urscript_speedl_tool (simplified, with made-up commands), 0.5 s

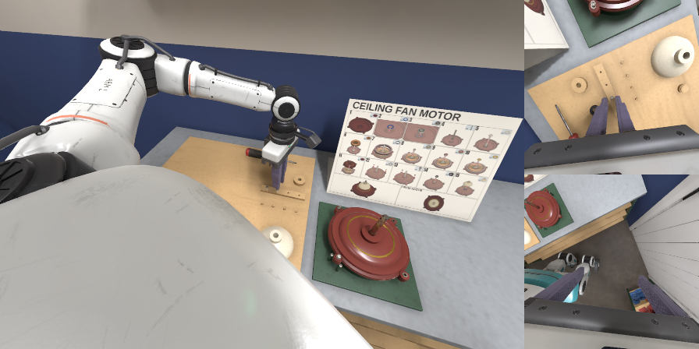R 401 90 -236, 0 100 0, 65 0 -76, 128. L 51 455 410, 0 100 0, -51 0 -86, 19. Base. Head 49 46. Camera 519, 0 72 70, 100 0 0

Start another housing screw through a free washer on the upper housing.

right: speedl(in_tool([0.000, 0.000, 0.000, 0.00, 0.00, 0.00]), a=5)
right: rq_move(0)
left: speedl(in_tool([0.003, 0.002, 0.046, 0.00, 0.00, 0.00]), a=5)
left: rq_move(218)
set_base([0.000, 0.000, 0.000])
set_head([0.00, 0.00])
